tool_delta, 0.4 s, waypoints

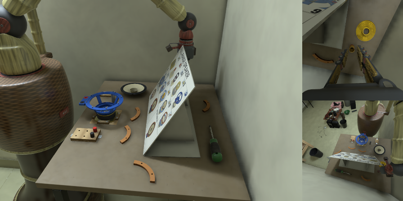R 158 463 1025, 0 100 0, -22 0 98, 33. Camera 539, 0 49 87, 100 1 0

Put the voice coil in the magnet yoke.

R500496527
